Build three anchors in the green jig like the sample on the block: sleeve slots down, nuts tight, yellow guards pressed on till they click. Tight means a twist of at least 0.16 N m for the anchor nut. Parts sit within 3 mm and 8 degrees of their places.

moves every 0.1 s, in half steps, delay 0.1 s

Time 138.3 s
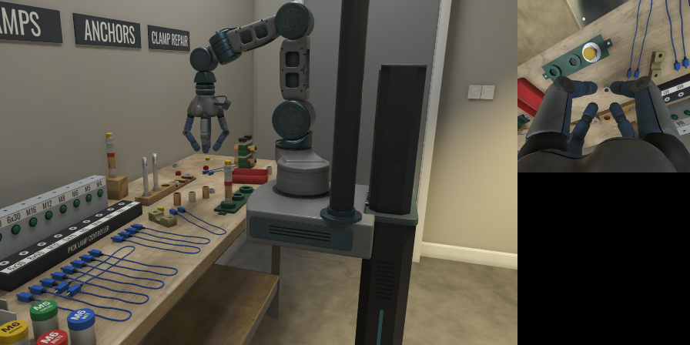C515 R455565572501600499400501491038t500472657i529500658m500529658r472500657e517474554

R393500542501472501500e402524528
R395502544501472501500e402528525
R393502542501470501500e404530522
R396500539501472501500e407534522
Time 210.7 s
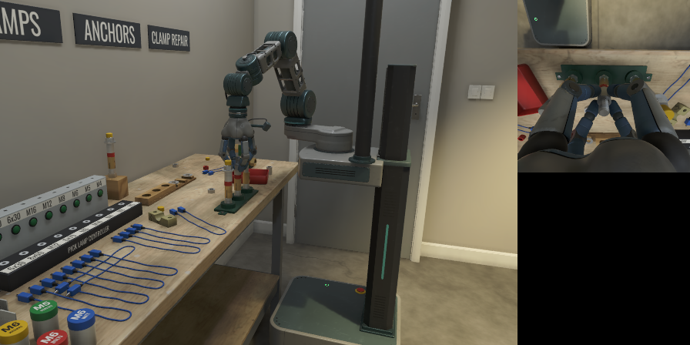C515 R485583582500600500412500453024t500479658i522500658m500522658r479500657e520486636

Rt500493500i506500500m500506500r494500501
Rt500498500m500502500r498500500
hold
hold
R500484500t500499500i501500500m500501500r499500500
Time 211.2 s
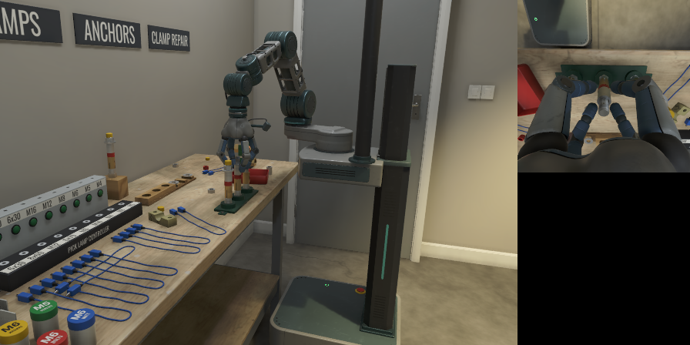C515 R485583582500600500412500453041t500470657i530500658m500530658r471500657e520486636

R499466501
R493442504
R486428509
R466438518
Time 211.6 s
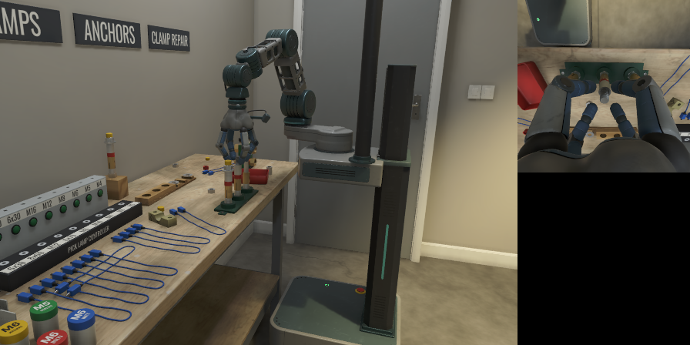C515 R483572583500600500412500453042t500469658i530500658m500530658r470500657e521483639

R446464531
R426500543
R415524549500502500500
R411536550
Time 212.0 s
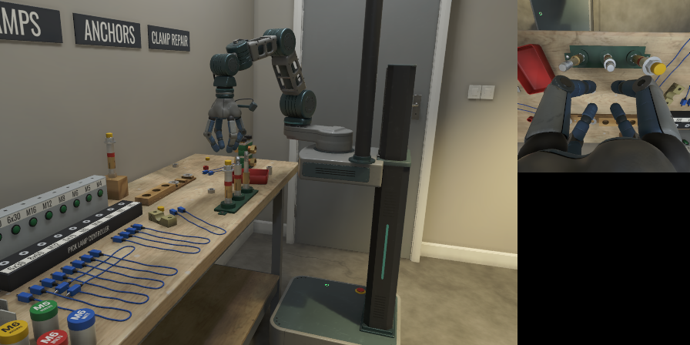C515 R469570591500600500411500454042t500469658i531500658m500531658r470500657e516484642

R411538550e453532505
R411540550
R411540553
R411540550
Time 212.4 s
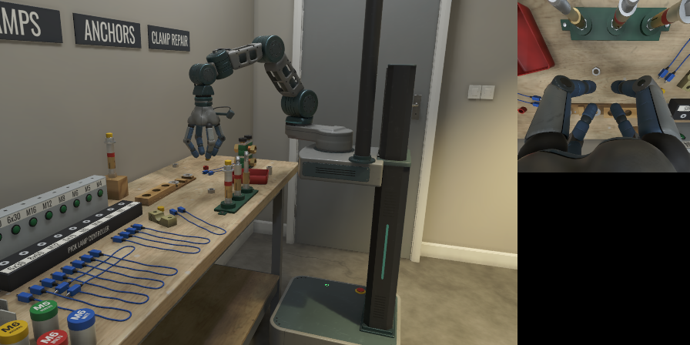C515 R451578602501600500411501454042t500469658i531500658m500531658r470500657e506491643

R411540550
R411540550
R415544549
R426556540
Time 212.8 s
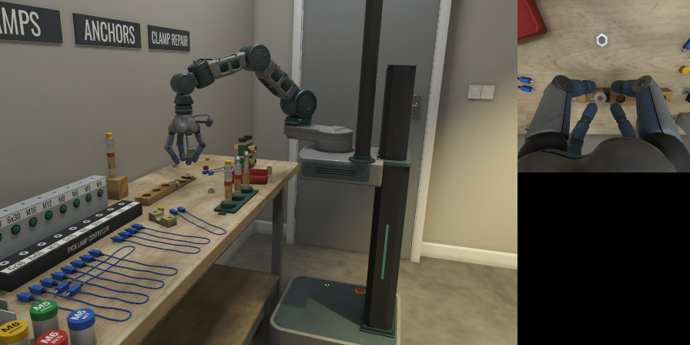C515 R432587613501600500411501454042t500469658i531500658m500531658r470500657e493499644

R441568533
R465568519
R485556507
R496536502e493522499
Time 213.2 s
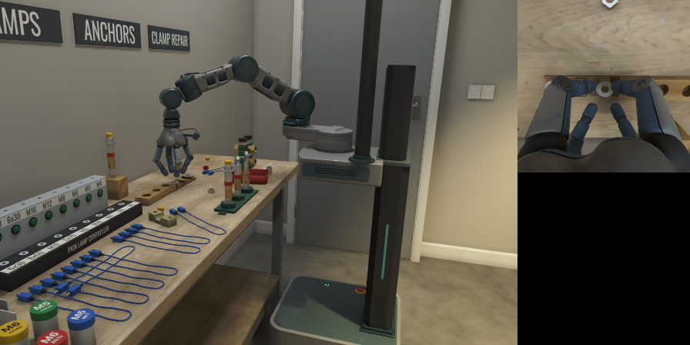C515 R424600618501600500411501454042t500469658i531500658m500531658r470500657e485508644

R500520500e499514501
R500510500
hold
hold
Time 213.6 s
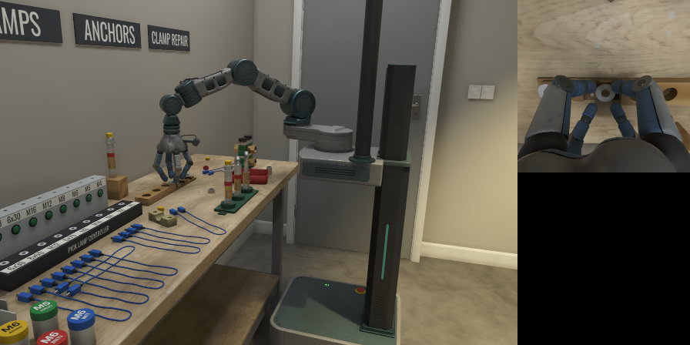C515 R424603618500600500411500454042t500469658i531500658m500531658r470500657e485510644

R501500499
hold
hold
hold
R500508500i501500500m500501500r498500501
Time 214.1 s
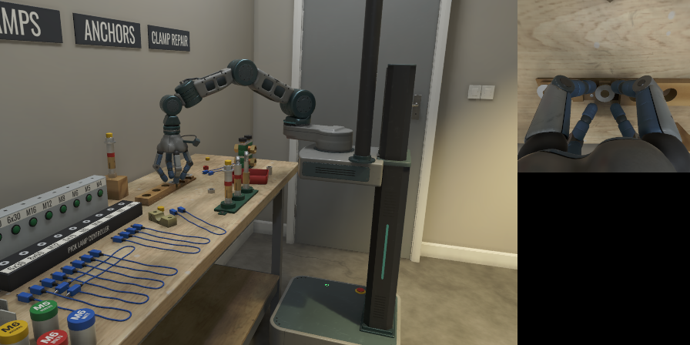C515 R424603618500600500411500454042t500469658i531500658m500531658r470500657e485510644

R501516501
R501520501r499500500
R501518501
R500512500
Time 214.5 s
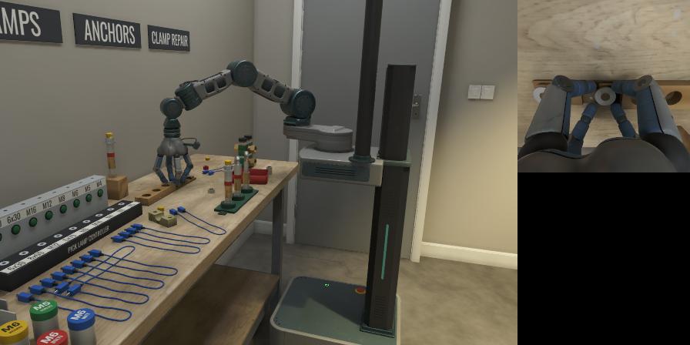C515 R424607618500600500411500454043t500469658i531500657m500531658r469500657e484511643

hold
R501504499
Rt500505500r505500500
hold
Rt500505500
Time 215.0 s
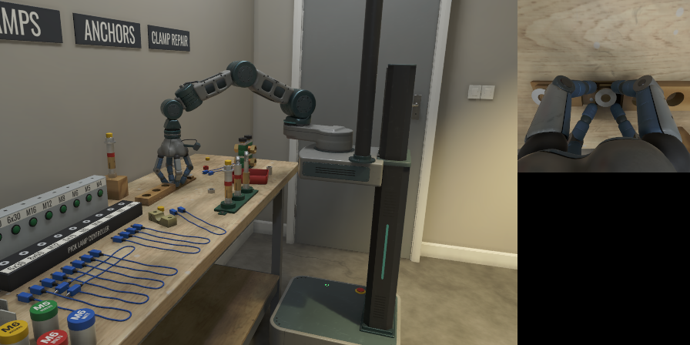C515 R424607618500600499411500454039t500473658i531500657m500531657r472500657e484511644

Rt500505500r505500500
Rt500505500r505500500
Rt500505500
Rt500500499r505500500
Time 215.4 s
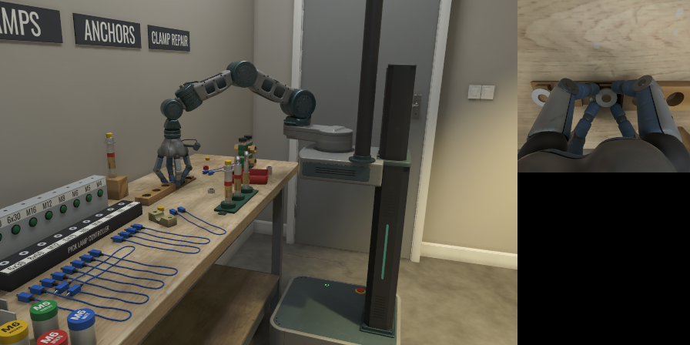C515 R424607618500600499411500454034t500477658i531500657m500531657r477500657e484511644

Rt500499500r505500500
Rt500502500i499500500m500499500r501500500
Rt500506498i494500498m500494498r505500497
Rt500509496i490500496m500489496r510500494
Rt500509496i487500495m500487495r512500494
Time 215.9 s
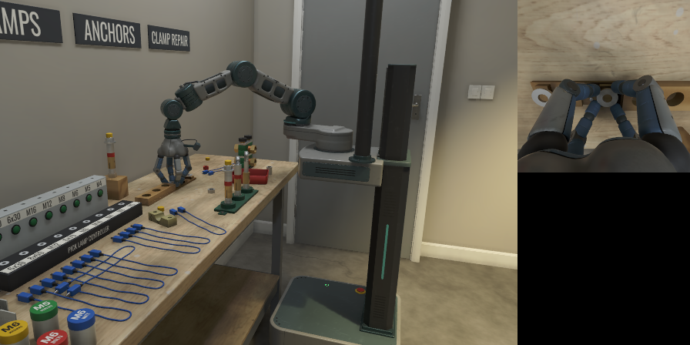C515 R424607618500600500411500454031t500480657i530500657m500530657r479500657e484511644

Rt500507497
Rr509500496
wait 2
R501488499
R503470497
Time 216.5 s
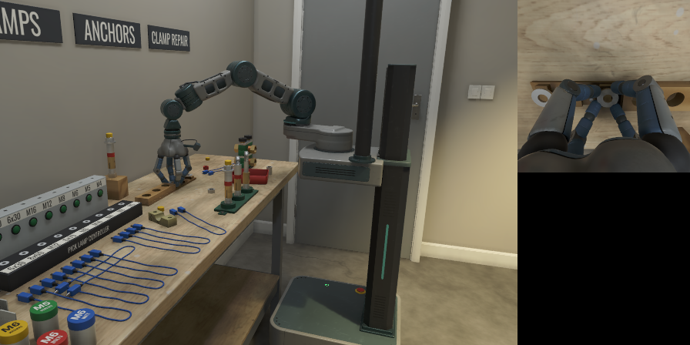C515 R424606618500600500411500454030t500480656i530500657m500530657r480500656e485511643

R513444493
R525428488
R543422478
R560430469
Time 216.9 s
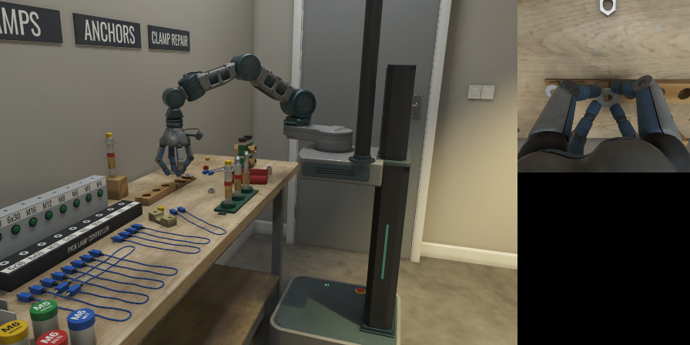C515 R429593615500600500411500454030t500480656i530500657m500530657r480500656e490502644

R574442460
R581454456i487501495m501487495r508501496
R585460454i487501496m501487495r508501497e557466499
R585460454i487501495m501487495r508501497
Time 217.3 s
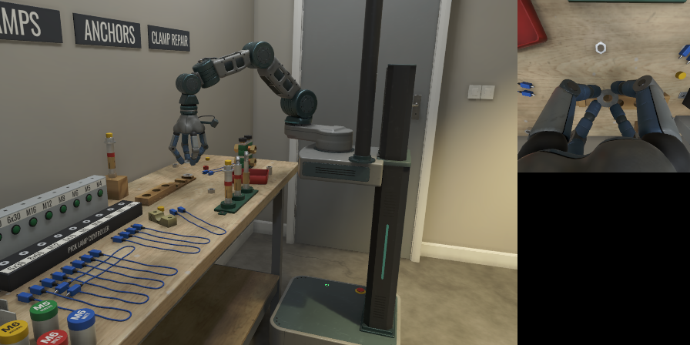C515 R445582606499600500411499454030t500480656i530500657m500530657r480500656e502493643

R587460455i488502495m501487495r508502497
R585460454i488502495m501487495r508502496
R585462454i488502495m501487495r508502496
R585462454i488502495m501487495r508502496
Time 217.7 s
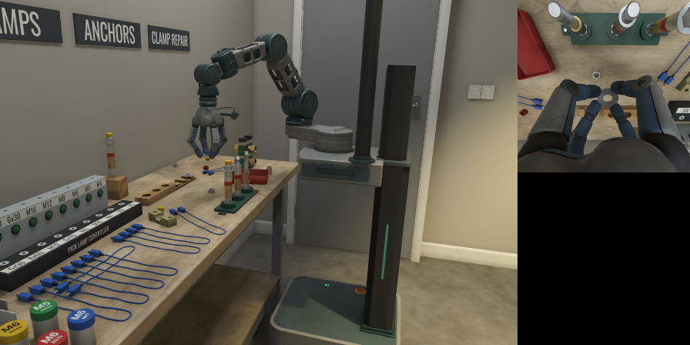C515 R463574596499600500411499454030t500480656i529500657m500530657r480500656e514486643

R585460454i488502495m501487495r508502497
R582462454i487502495m501486495r508502497
R571472460i487502495m501486495r508502497
R557484469i487502495m501487495r508502496
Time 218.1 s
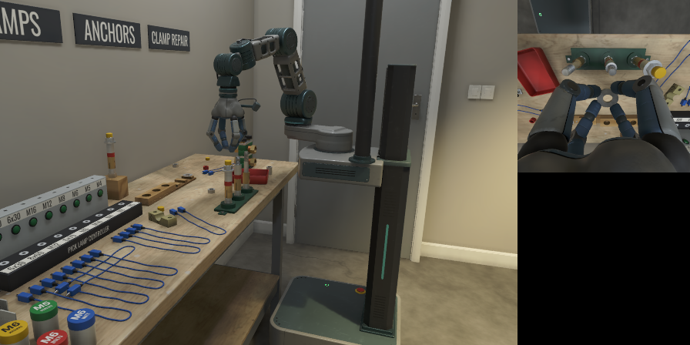C515 R480567587499600500411499454030t500480656i529500657m500530657r480500657e522482642

R538506481t500506498i487502495m501487495r508502496
R521524490t500503499i491502496m501491496r504502498
R507526496i491502497m501490496r504502498
R501518499i491502497m501490496r504502499
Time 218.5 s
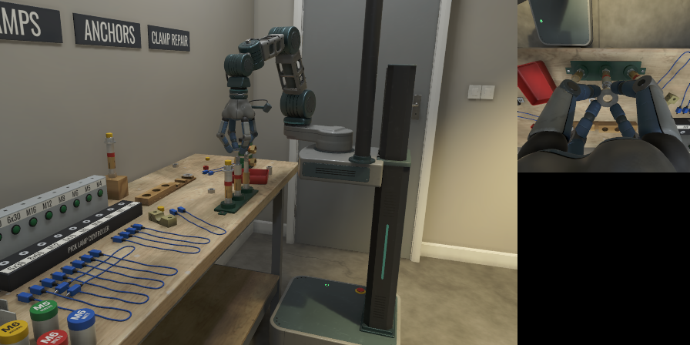C515 R485570584500600500411500454031t500480657i530500657m500530657r480500657e523482641

R500508500i491502497m501490496r505502498
R500504500i491502496m501490496r505502498
Ri490502496m501490496r505502498
Ri490502496m501490496r505502498
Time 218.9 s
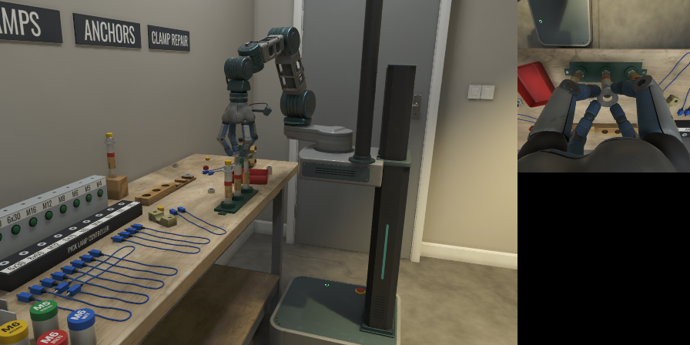C515 R485571584500600500411500454031t500480657i530500657m500530657r479500657e523482640

Ri491502497m501490496r505502498
Ri491502497m501490496r505502498
Ri491502497m501490496r505502498
R500502500i490502497m501490496r505502498
R500508500i490503496m501490496r505502498
R500514500i490503496m501490496r505502498
R499514501i490503496m501489496r505502498
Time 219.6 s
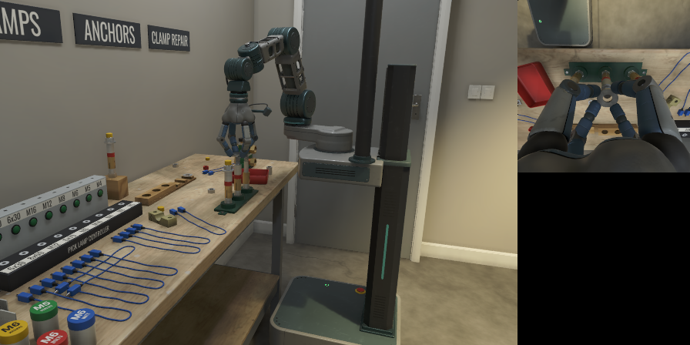C515 R485572584500600500411500454031t500480657i530500657m500530657r479500657e522482640

R500518503i491503497m501489496r505502498
R501524501i491503497m501489496r505502498
R500526500i491503497m501489496r505502498
R500526500i490503496m501489496r505502498
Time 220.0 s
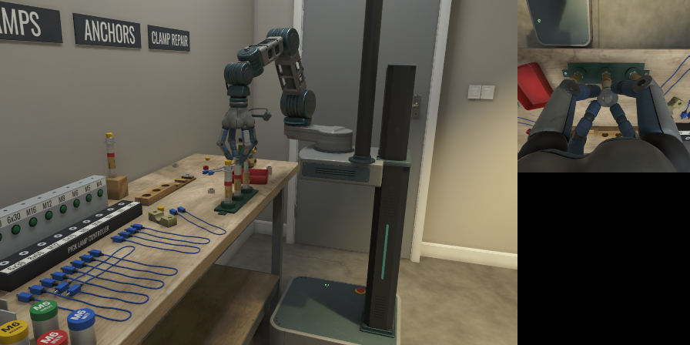C515 R485577584500600500411500454031t500480657i530500657m500529657r479500657e522483639

R500520500t500502499i495501498m500495498r502501499
R500510500t500501500i499500500m500501500r499500500
R500502500t500498500i502500500m500502500r498500500
Rt500496500i504500500m500504500r496500500
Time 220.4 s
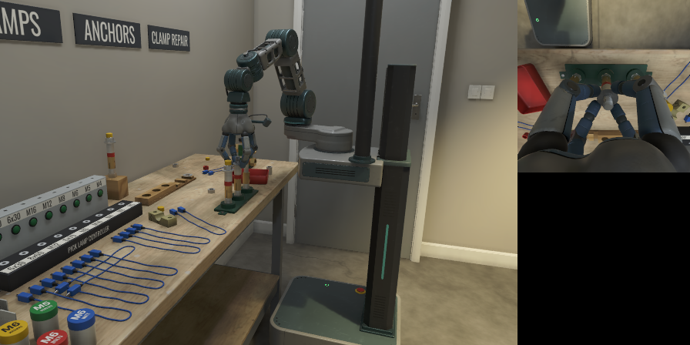C515 R485580584500600500411500454033t500479657i530500657m500531657r478500657e521484638

Rt500485500i511500500m500510500r487500500
Rt500485500i512500500m500512500r486500500
Rt500489500i506500500m500506500
Rt500496500i498500500m500499500
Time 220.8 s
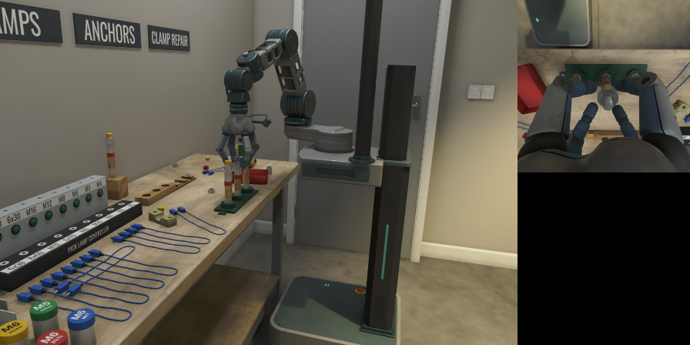C515 R485580584500600500411500454056t500465657i541500657m500541657r467500657e521484638

Rm500495500
hold
hold
hold
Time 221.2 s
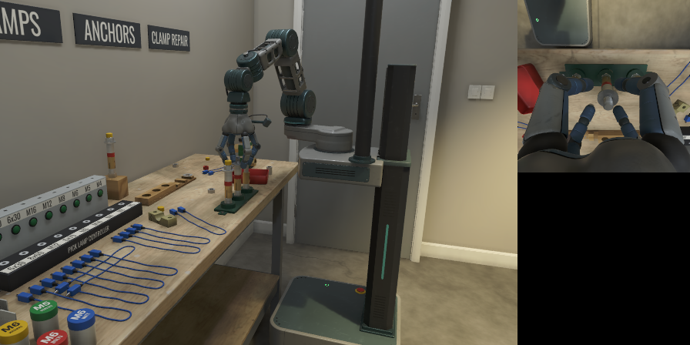C515 R485580584500600500411500454054t500464657i537500657m500537657r464500657e521484638

R500484500t500504500i496500500m500496500r504500500
R499468501
R497452503500496500500t500504500i496500500m500496500r504500500
R496448504500488500500t500503500i496500500m500496500r504500500
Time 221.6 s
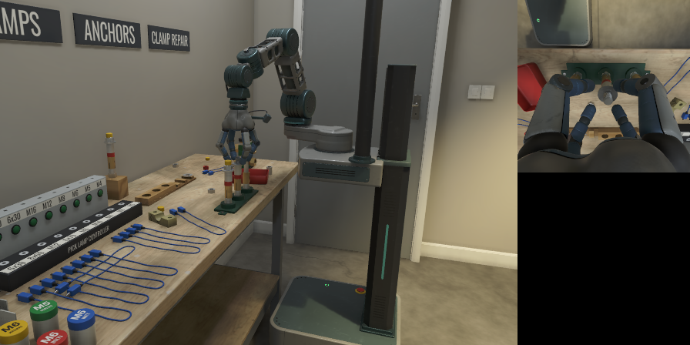C515 R485574584500600500412500453047t500467657i534500657m500533657r467500657e522482640

R493452504500476500500t500503499i496500499m500496499r504500499
R489462509500468500500t500501500i498500500m500498500r502500500
R482476513501464499500t500502499i497500499m500497499r503500499
R476486519500462500500t500499501i501500501m500502501r499500501
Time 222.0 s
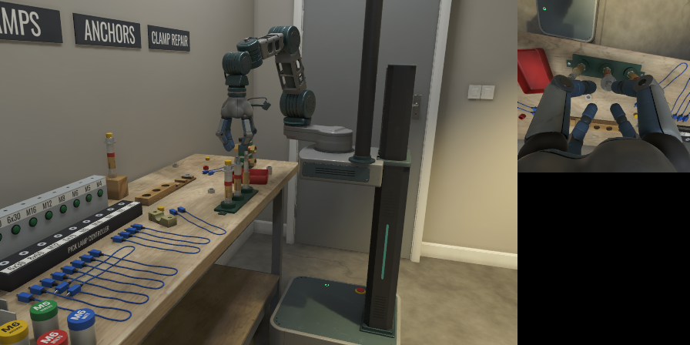C515 R482566586500600500423500436042t500470657i530500657m500530657r470500657e523481642

R474500522500462500500t500502499i497500499m500497499r503500499
R472510523501462501500t500505499i492500498m500492498r508500498e492510506
R472516520501464501500t500501500i498500500m500499500r501500500
R472518520500464500500t500502500i496500499m500496499r504500499
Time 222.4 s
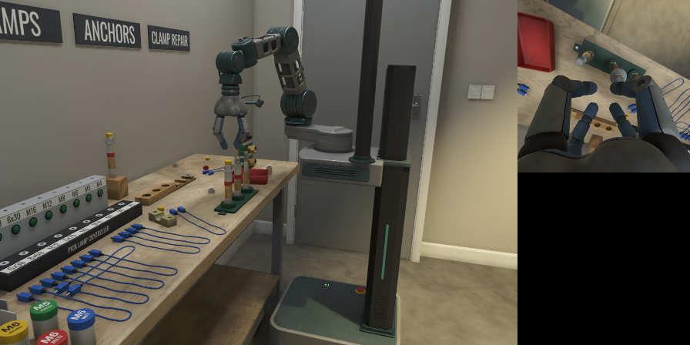C515 R477567591500600500444500417034t500473656i526500656m500526656r475500656e521482644

R474520519500462500500t500497501i505500502m500505502r495500502
R475522520500462500500
R476522519500464500500
R476522519500464500500
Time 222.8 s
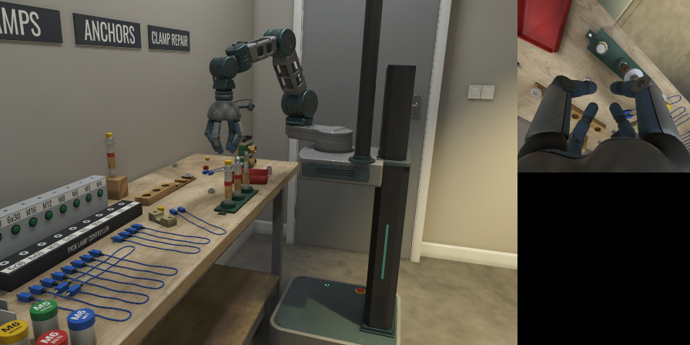C515 R472572595500600500468500405040t500470657i530500657m500530657r471500657e518484644

R476524519500462500500
R476524519499462501500r499500500
R479526519500462503500
R481526517501464501500
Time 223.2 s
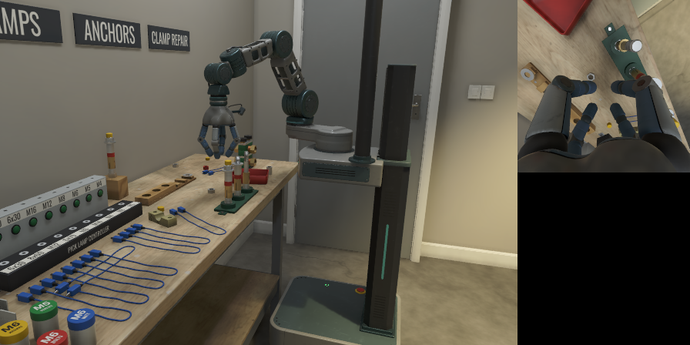C515 R467577599500600500496500400041t500470657i530500658m500530657r470500658e516485645

R481528515500464500500
R482530513500464500500
R485532513500462500500
R486532512500462500500
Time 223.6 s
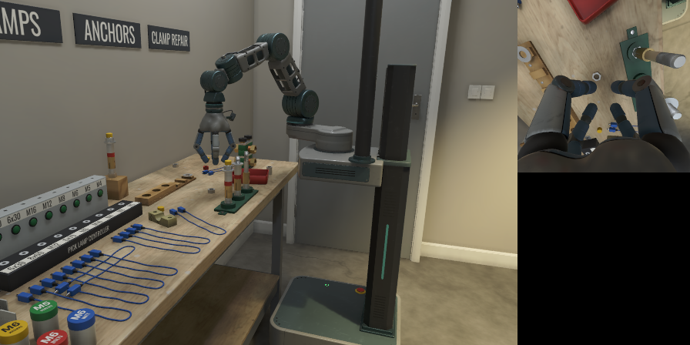C515 R463583602500600500523500403041t500470657i530500658m500530657r470500658e512488644

R488534510500464500500
R489538509501466501500
R490548507500472503500
R490558507499482501500e483530495
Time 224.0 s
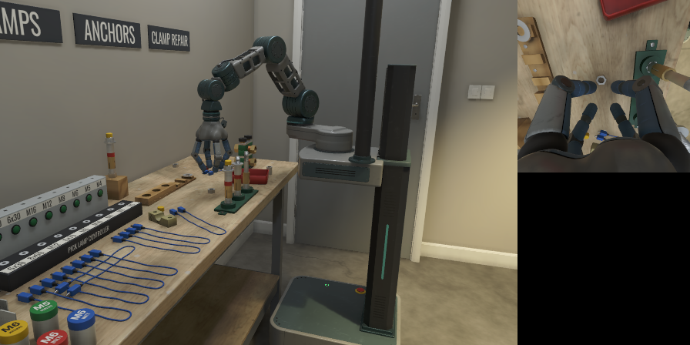C515 R461592604500600500546500411041t500470657i530500658m500530657r470500658e509491643

R493558507
R499552504
R500536500
R500522500
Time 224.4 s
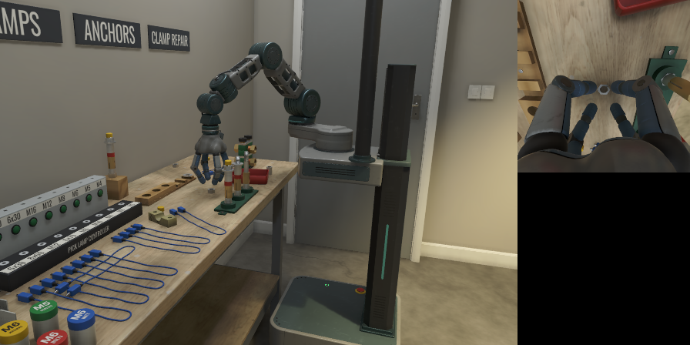C515 R460602604500600500548500413041t500470657i530500658m500530657r470500658e506496641

R499508501
R500504500500500500500
hold
hold
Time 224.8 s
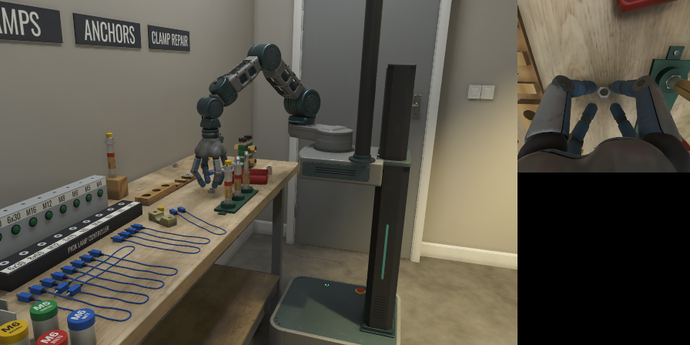C515 R460604604500600500548500412041t500470657i530500658m500530657r470500658e506496641

hold
R500510500
R500522500
R500528500
R500526497
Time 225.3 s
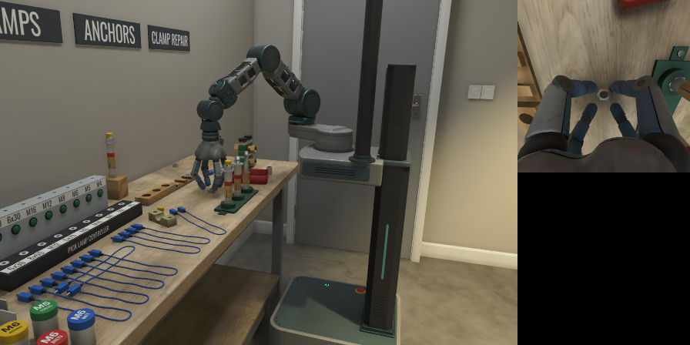C515 R460607604500600500548500412041t500470657i530500658m500530657r470500658e504498640

R501516499
hold
hold
Rt500504500i495500500m500495500r505500500
hold
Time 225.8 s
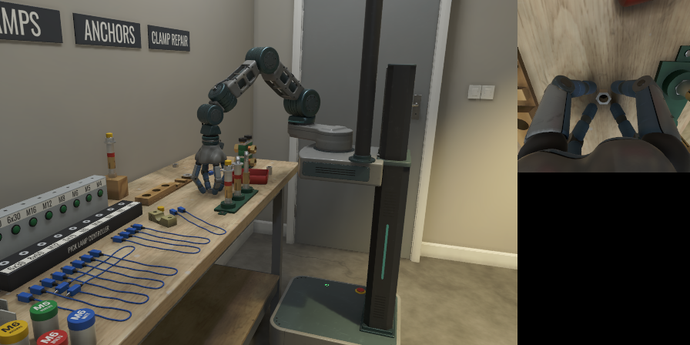C515 R460609604500600500548500412041t500470657i530500658m500530657r470500658e504499639

Rt500504500i495500500m500495500r505500500
Rt500504500i495500500m500495500r505500500
Rt500504500i495500500m500495500r505500500
Rt500504500i495500500m500495500r505500500
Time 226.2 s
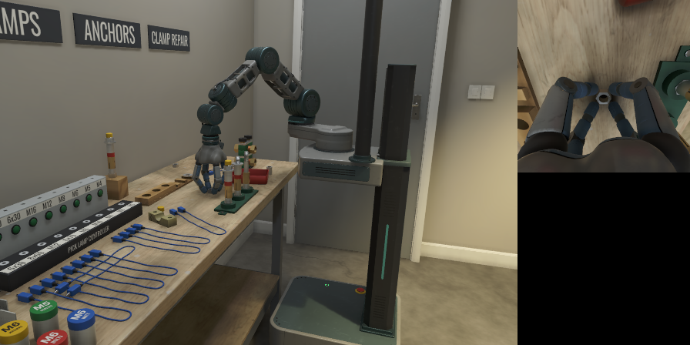C515 R460609604500600500548500412030t500475657i524500658m500524658r476500658e504499640

Rt500504500i495500500m500495500r505500500
Rt500504500i495500500m500495500r505500500
Rt500501500i498500499m500498499r502500499
Rt500503498i492500496m500493496r507500496
Rt500507496i487500493m500487493r513500493
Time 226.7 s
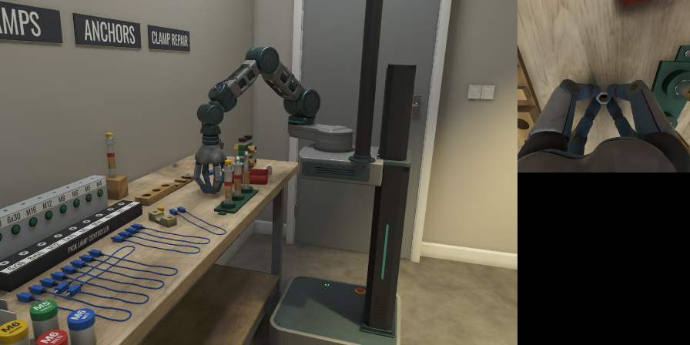C515 R460609604500600500548500412023t500479658i521500658m500520658r479500658e504499640

Rt500509495i484500492m500485492r516500492
hold
hold
R500484500
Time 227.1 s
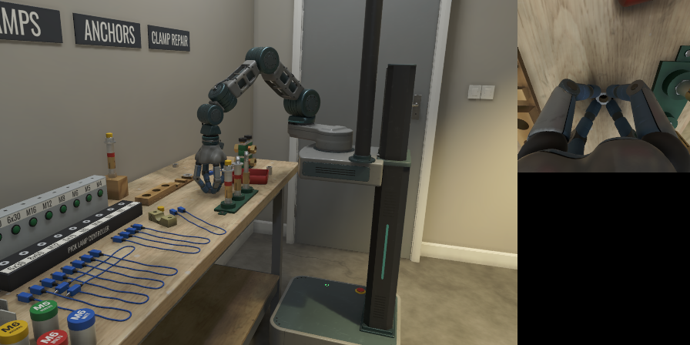C515 R460609604500600500548500412020t500480656i519500657m500519657r480500657e504499639

R501466499500498500500
R504452496500490500500
R508448491500480500500
R512448490500470500500
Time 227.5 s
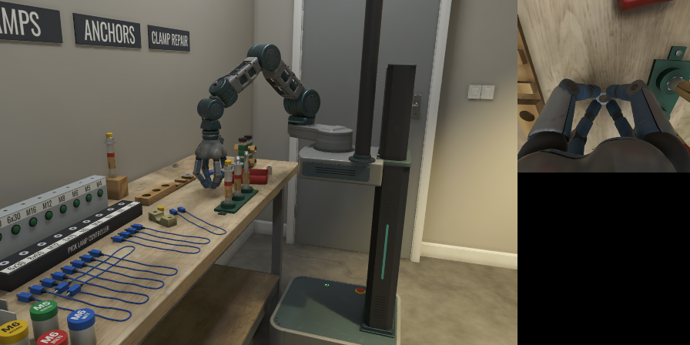C515 R460602604500600500552500415020t500480656i519500657m500519657r480500657e507495641

R514452488501464499500
R515456487501460499500
R518458484500460500500
R521460484500462500500
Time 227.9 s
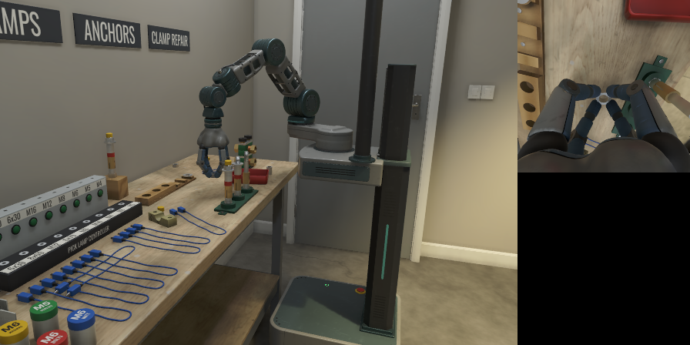C515 R463592601500600500573500432020t500480656i519500657m500519657r480500657e511490642

R522460482500462500500
R521460481500462500500
R521460481500462500500
R522460482500462500500
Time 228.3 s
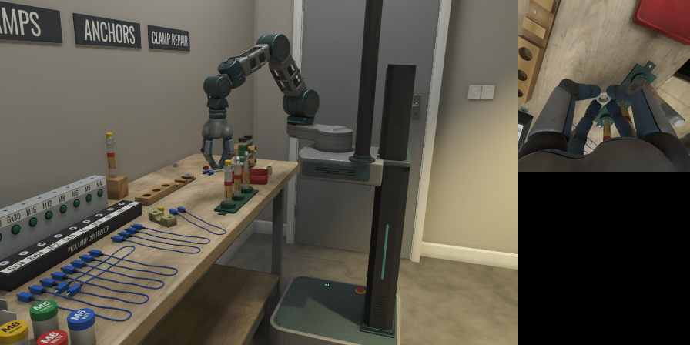C515 R468584597500600500589500454020t500480656i519500657m500519657r480500657e515487643

R522460482501462499500
R522462482501462499500
R522462480500462500500
R524464478500462500500
